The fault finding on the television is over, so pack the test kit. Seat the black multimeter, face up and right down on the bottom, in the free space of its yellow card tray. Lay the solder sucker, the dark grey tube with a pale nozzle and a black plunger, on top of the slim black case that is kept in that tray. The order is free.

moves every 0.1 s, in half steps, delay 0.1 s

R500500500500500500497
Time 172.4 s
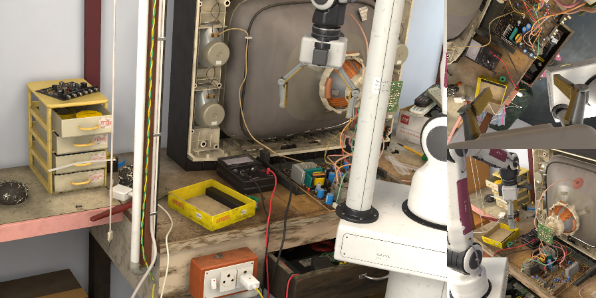C522 R562634663500600500596500472144

R494506505502496500500
R487518511502490500494
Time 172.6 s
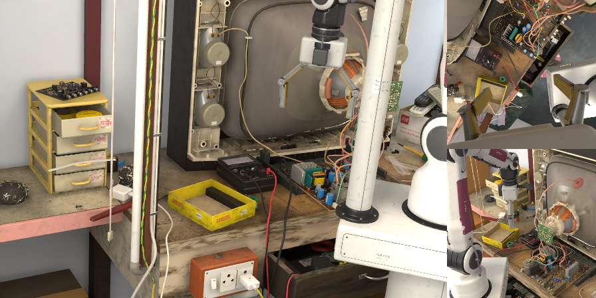C522 R562634663500600500596500472144

R474534523506482501500
R461552534508472501496
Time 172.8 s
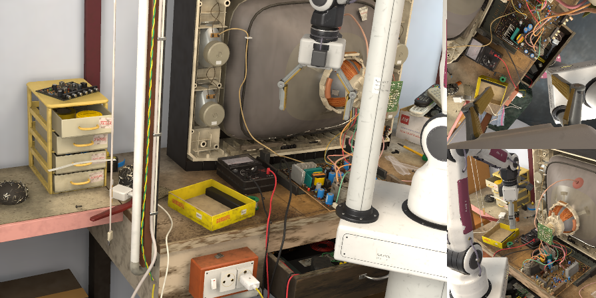C522 R561635664500600501597501475138

R452564543512466501500
R445572550514460501497
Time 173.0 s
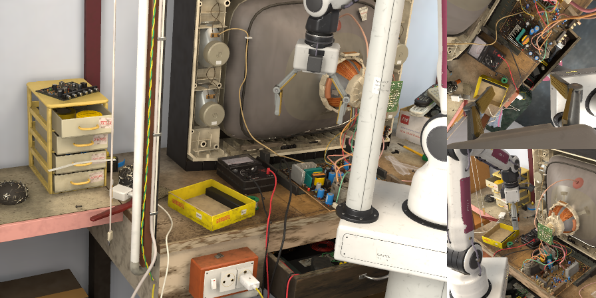C522 R558639667499600503598501482134

R443576550514458503500
R441578552514456503496
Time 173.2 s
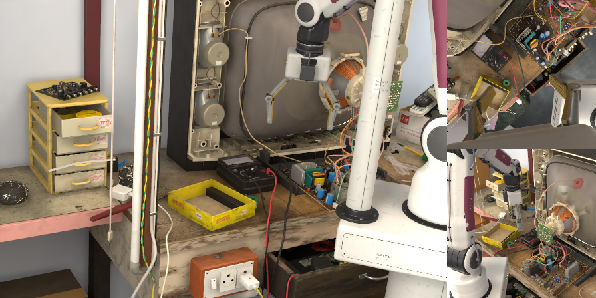C522 R553645671499600507600502493131

R441578552514456503500
R439578554514456503497
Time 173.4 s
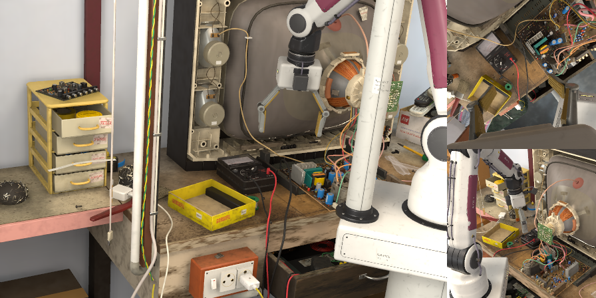C522 R548652675497599510600502506127

R439578552514458503500
R439578552514458503497
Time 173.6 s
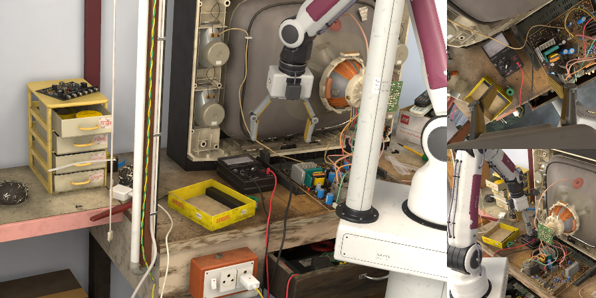C522 R543658679496599513598502518124

R443574550514458503500
R448568547514462503500
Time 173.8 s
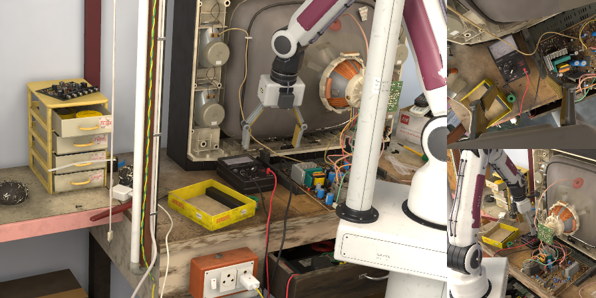C522 R538664683494599516596501529121

R456554539512468503500
R467542529510476503500
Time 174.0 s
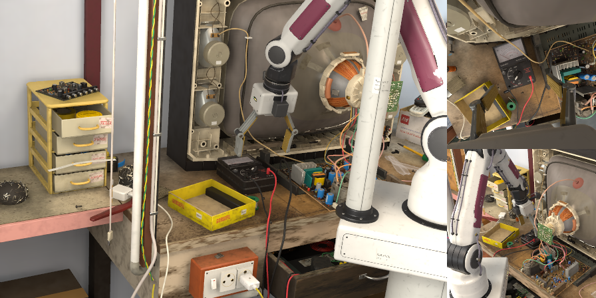C522 R534670687491598519592501540121

R480526518
R489512509504492502500
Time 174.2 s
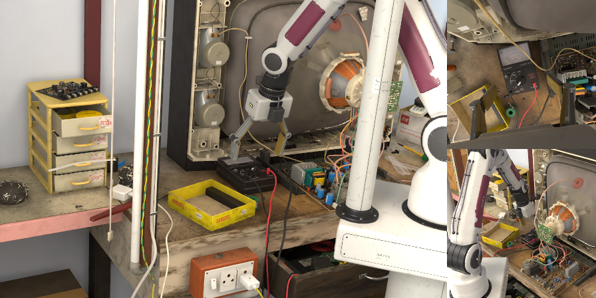C522 R531673689489597521589500546121

R496504504
hold
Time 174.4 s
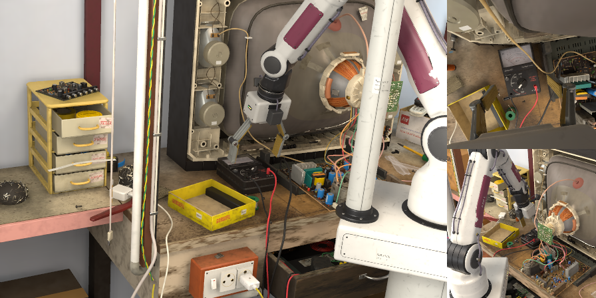C522 R531674690489597521588500548121

hold
hold
R491510515500500500494
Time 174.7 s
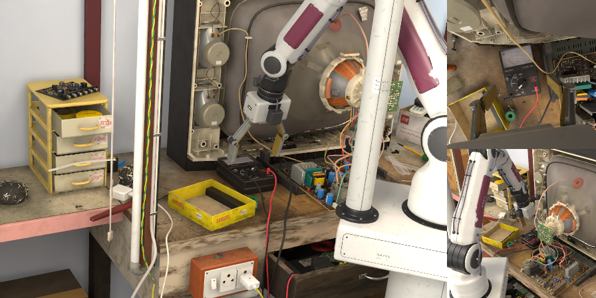C522 R531674690488597521588500548121

R483520532498500500489
R474530547
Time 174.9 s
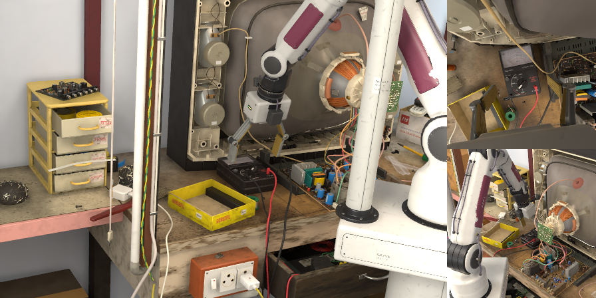C522 R530674691488597522588500548121

R473536551
R476538541
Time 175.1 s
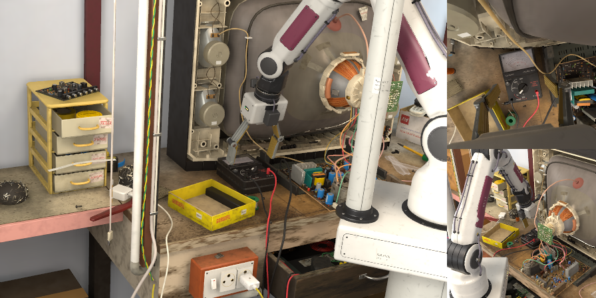C522 R529677694489597521588500548110

R485538530
R491528515
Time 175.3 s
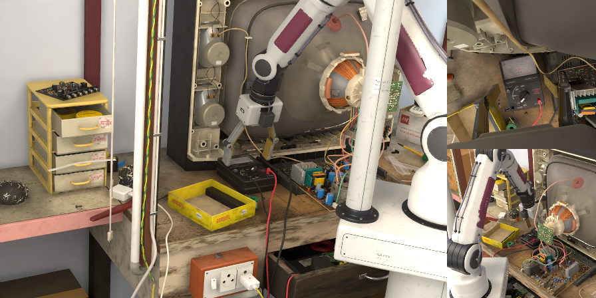C522 R526680698489597520588500548110

hold
hold
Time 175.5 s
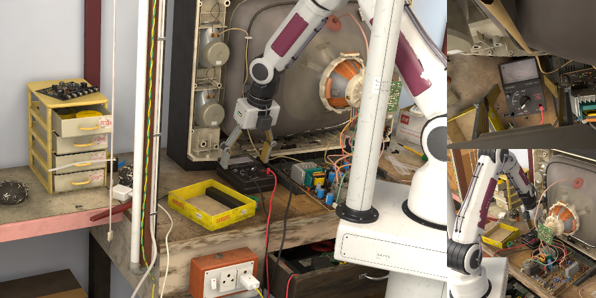C522 R525683700489597520588500548110

R500502500502500500460
R500500500500500500460
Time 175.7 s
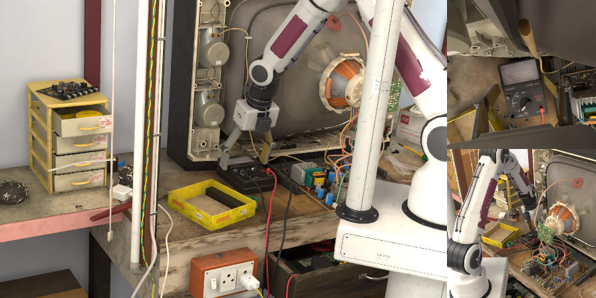C522 R525683700489597521588500548110

R500500500500500500460
R500500502500500500460
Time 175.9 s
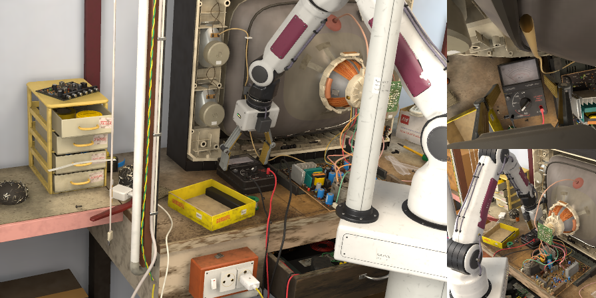C522 R525683700489597521588500548104

R500500502500500500490
R500500500500500500490
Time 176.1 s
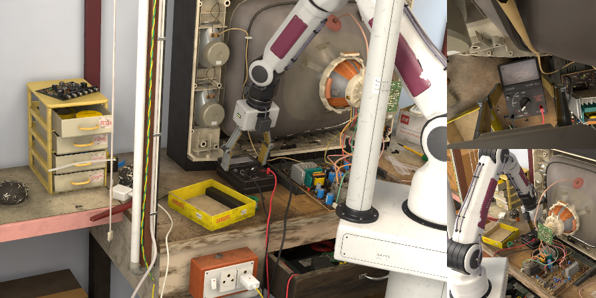C522 R525683700489597521588500548099

R500500500500500502490
hold
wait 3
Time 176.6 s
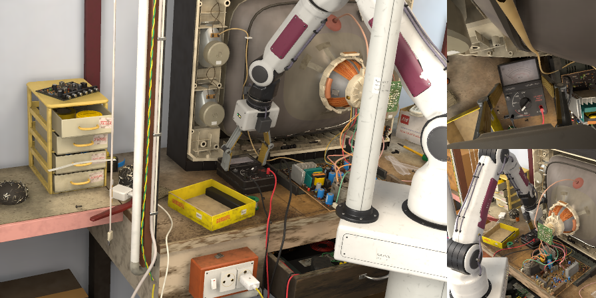C522 R525683700489597521588500548099

hold
R501482494500498500500
R501462486500496502500
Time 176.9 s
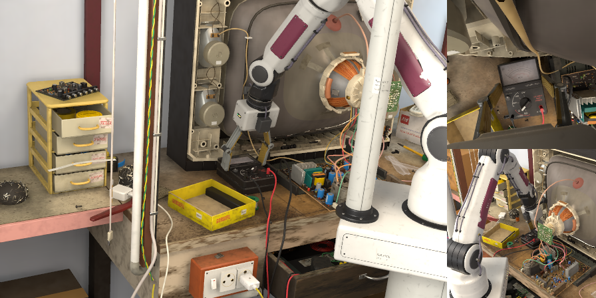C522 R525683700489597521588500548099

R501432472502492502500
R498414458502488502500
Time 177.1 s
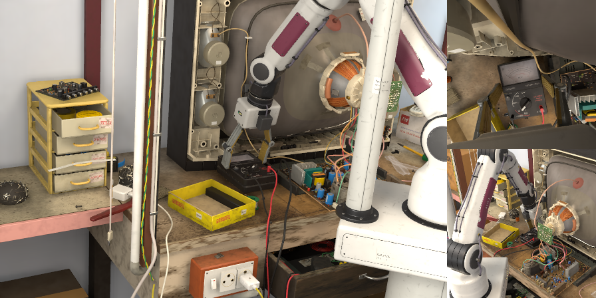C522 R525680699488597521587500549099

R481412433502486502500
R465426413502484500500
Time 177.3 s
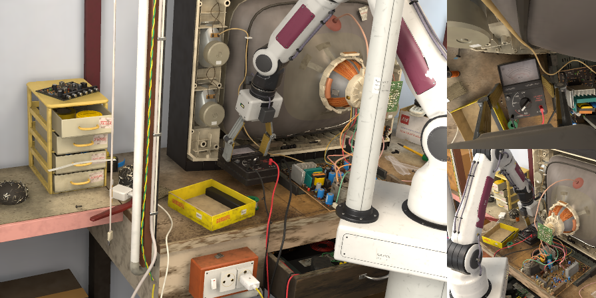C522 R525673695486597522586501552099

R446452395502484500500
R435474388502484502500
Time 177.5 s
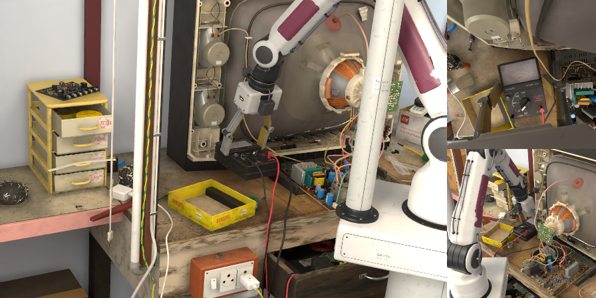C522 R522667688485596522583500555099

R428488384502484502500
R426494385500484502500
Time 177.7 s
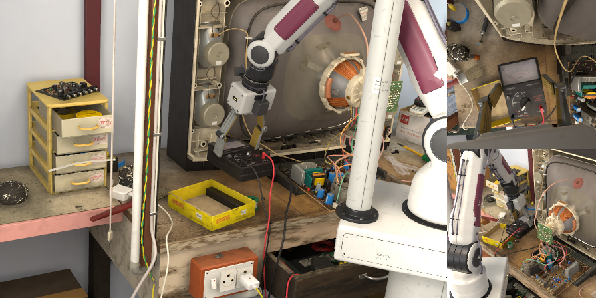C522 R517665679484596522581500559099

R429496386500484502500
R431498390500486502500
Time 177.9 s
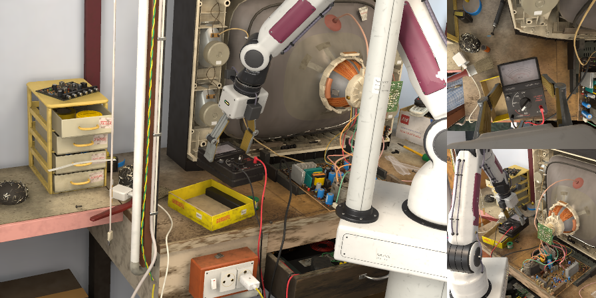C522 R511665669483596522578500562099

R440502403500488502500
R450508420500492502500
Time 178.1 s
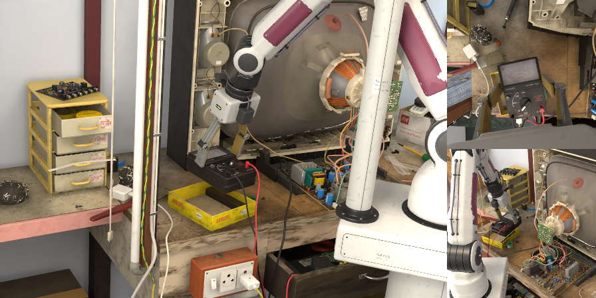C522 R506665660482596522576500565099

R467520449
R481530470
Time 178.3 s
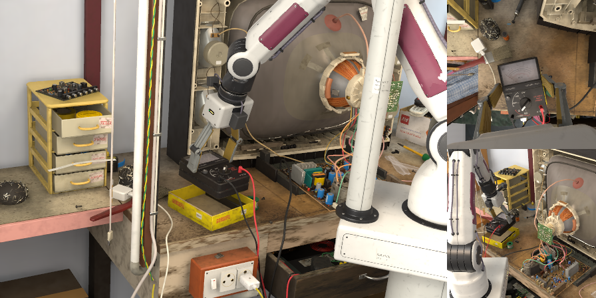C522 R502666654481596522574500567099

R493526489
R497516494
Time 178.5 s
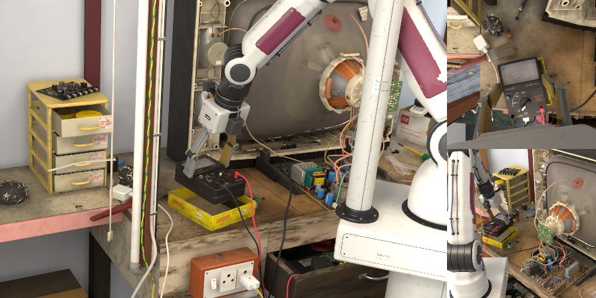C522 R501668652480596521574500567099

hold
hold
